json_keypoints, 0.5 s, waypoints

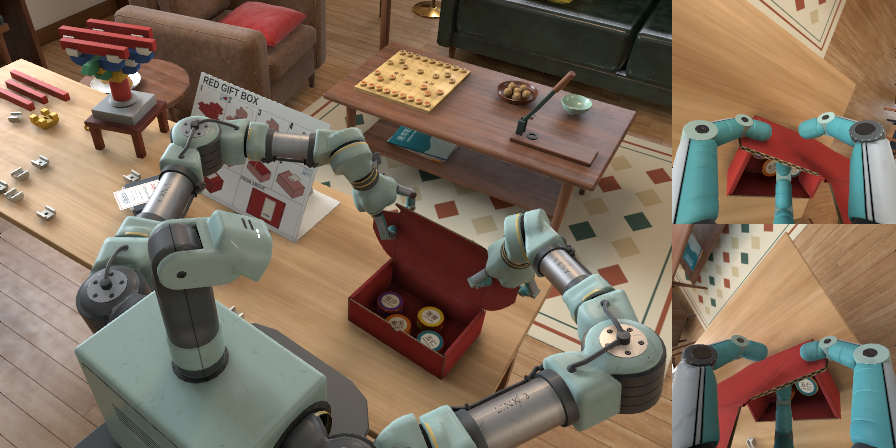R 630 -136 907, 38 25 -89, -80 -40 -46, 40, tips 0 -28 133, 25 14 132, -24 14 132. L 632 115 906, 38 -26 -89, 78 -42 46, 32, tips 0 26 131, 20 -11 130, -20 -12 130. Base. Camera -229 -419 1806, 58 47 -67, 63 -78 0
{"right": {"points": [583.8, -166.3, 1013.8, 653.4, -124.1, 920.7, 605.7, -147.8, 893.5], "thumb": [0.0, -28.2, 132.7], "index": [24.6, 13.6, 132.3], "middle": [-23.9, 13.5, 132.4]}, "left": {"points": [586.2, 147.2, 1012.0, 652.3, 104.6, 917.7, 611.5, 126.2, 893.7], "thumb": [0.0, 26.0, 131.0], "index": [20.2, -11.3, 129.6], "middle": [-19.7, -11.7, 129.8]}, "base": [0.0, 0.0, 0.000]}

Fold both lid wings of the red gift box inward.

{"right": {"points": [573.1, -168.1, 1003.7, 651.0, -135.4, 913.5, 598.4, -136.5, 887.0], "thumb": [0.0, -27.5, 132.7], "index": [24.2, 13.4, 132.1], "middle": [-23.8, 13.3, 132.5]}, "left": {"points": [575.4, 147.5, 1002.1, 654.9, 113.4, 913.4, 599.7, 115.4, 884.9], "thumb": [0.0, 27.2, 132.6], "index": [25.7, -14.9, 133.8], "middle": [-25.9, -14.9, 133.9]}, "base": [-0.1, 0.0, 0.000]}
